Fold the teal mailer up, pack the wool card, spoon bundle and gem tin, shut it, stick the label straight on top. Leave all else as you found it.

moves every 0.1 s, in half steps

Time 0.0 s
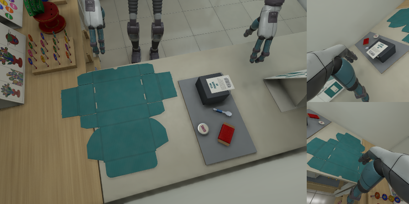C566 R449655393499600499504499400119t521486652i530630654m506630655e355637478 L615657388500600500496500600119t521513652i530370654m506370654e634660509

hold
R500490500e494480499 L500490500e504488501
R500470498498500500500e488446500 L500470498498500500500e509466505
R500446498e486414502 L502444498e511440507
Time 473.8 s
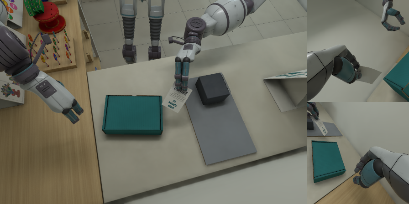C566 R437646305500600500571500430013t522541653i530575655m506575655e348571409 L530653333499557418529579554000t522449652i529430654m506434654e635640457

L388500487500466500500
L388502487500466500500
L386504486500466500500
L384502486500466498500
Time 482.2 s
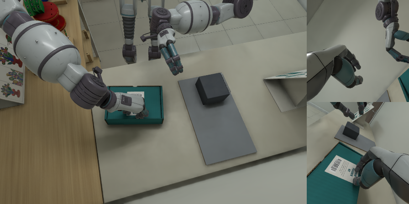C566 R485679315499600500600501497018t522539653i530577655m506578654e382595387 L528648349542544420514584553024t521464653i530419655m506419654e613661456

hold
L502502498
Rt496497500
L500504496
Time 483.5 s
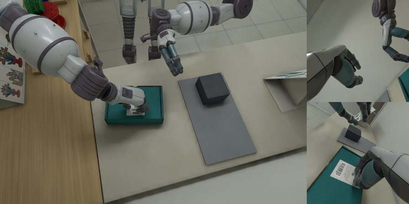C566 R486676322499600499600501498020t520537654i530577655m506578654e377594389 L528649348542544420513584553024t521464653i530419655m506419654e613661456

R505506542e482494510
R504516524502498500500e494502504
R502522510
R500520502
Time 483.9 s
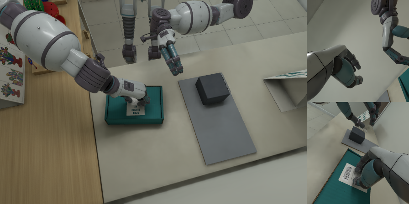C566 R487678328499600500600501500019t521538654i530577655m506578654e375594390 L528649348542544420513584553024t521464653i530419655m506419654e613661456

R500500500
R500482504
R500478526
R499492546
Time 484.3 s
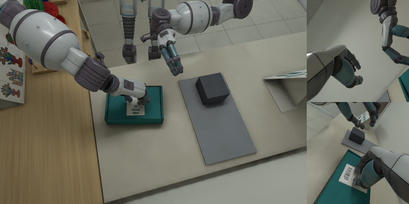C566 R487676330499600500600501500019t521538654i530577655m506578654e374593391 L528648348542544420513584553024t521464653i530419655m506419654e613661456

R499504546e478494514
R500512530e488498508
R500520512e498504504
R500524504
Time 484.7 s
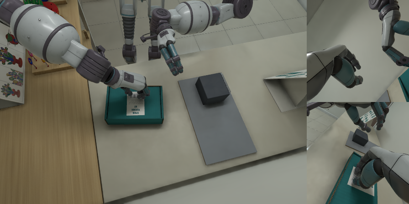C566 R487678337499600500600501500019t521538654i530577655m506578654e371593393 L528648348542544420514584553024t521464653i530419655m506419654e613661456

R500516500
hold
hold
R500478500t501500500
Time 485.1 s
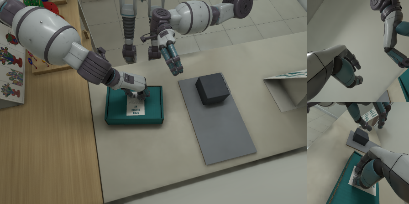C566 R487679337499600500600501500019t520538653i530577655m506578654e371593393 L528649348542544420513584553024t521464653i530419655m506419654e613661456

R496452500t501499500i500502500m500501500
R476434498t501495500i500505500m500505500e474464512
R452436501t500492500i500508500m500508500e460464521
R428438499t500492500i500508500m500508500e448466533
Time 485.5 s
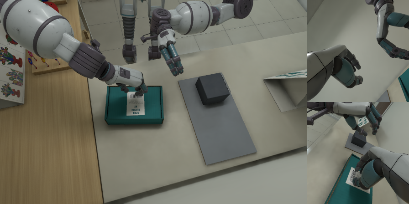C566 R482668337499600499600501500027t521534654i530582655m506582654e366587395 L528648348542544420513584553024t521464653i530419655m506419654e613660456

R418438501e443470541
R412436497m500502500e443468545
R412436499e447470545
R412438499e451474545
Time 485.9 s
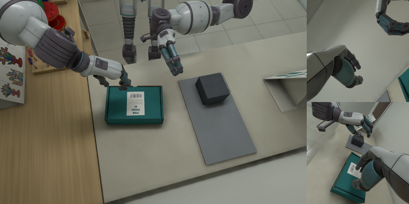C566 R465656336500600499600500500037t521530653i530587655m506587654e354581404 L528649348542544420514584553024t521464653i530419655m506419654e613661456

R418440499e457474543
R446460497e474482528
R478486500502500500500
hold
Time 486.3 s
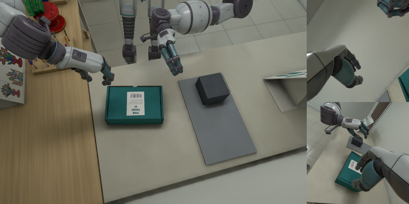C566 R453647336500600500600500499037t521529653i530587655m506587654e348578410 L528649349542544420514584553024t521464653i530419655m506419654e613660456

hold
hold
hold
hold
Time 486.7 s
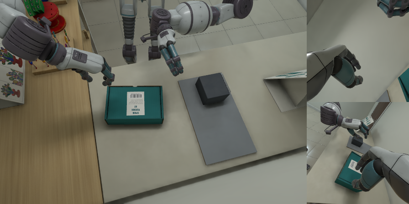C566 R454647336500600500600500499037t521529653i530587655m506587654e348578409 L528649348542544420513584553024t521464653i530419655m506419654e613661456

hold
R500502500
hold
hold
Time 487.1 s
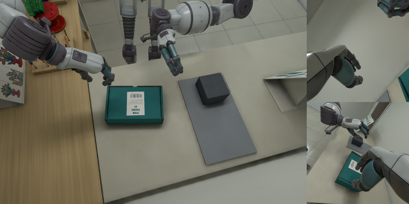C566 R453648336500600500600500499037t521529653i530587655m506587654e348578410 L528649348542544420513584553024t521464653i530419655m506419654e613661456

hold
hold
hold
hold
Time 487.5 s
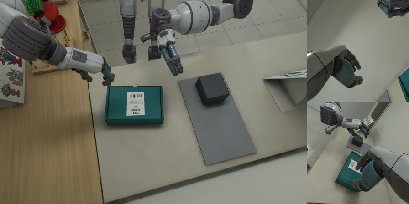C566 R453647336500600500600500499037t521529653i530587655m506587654e348578410 L528649348542544420513584553024t521464653i530419655m506419654e613661456

hold
hold
hold
hold
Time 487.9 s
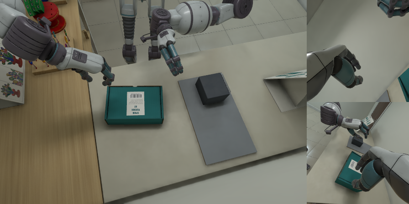C566 R453647336500600500600500499037t521529653i530587655m506587654e348578410 L528649348542544420513584553024t521464653i530419655m506419654e613661456

done
